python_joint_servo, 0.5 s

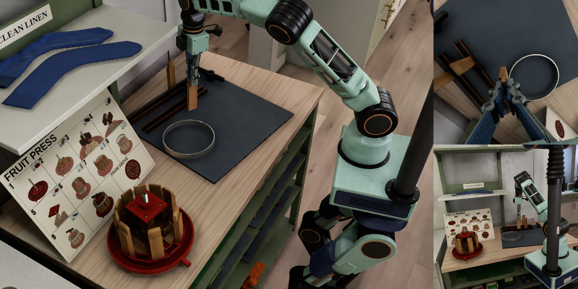R joints -12 41 -44 75 30 73 -80, 600 -131 191, 4 1 -100, -74 67 -2, 7. Torso joints 386. Base. Camera 155 1094 1108, 21 -70 -68, -96 -28 0
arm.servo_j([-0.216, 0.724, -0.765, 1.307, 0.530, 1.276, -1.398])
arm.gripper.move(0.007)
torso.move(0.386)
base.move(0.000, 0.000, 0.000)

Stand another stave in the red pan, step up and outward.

arm.servo_j([-0.541, 0.535, -0.911, 1.633, 0.507, 1.168, -0.966])
arm.gripper.move(0.000)
